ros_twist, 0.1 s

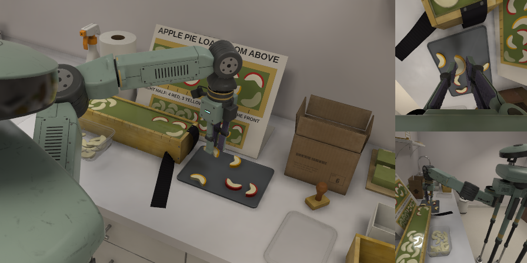R 740 97 86, 0 0 -100, 100 3 0, 20. Base. Camera 48 -428 723, 63 53 -57, 68 -73 8

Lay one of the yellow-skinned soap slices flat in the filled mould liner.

twist: {linear: {x: -0.027, y: 0.169, z: 0.116}, angular: {x: -0.02, y: 0.03, z: 0.22}}
gripper: {position: 0.016}
cmd_vel: {linear: {x: 0.000, y: 0.000}, angular: {z: 0.00}}
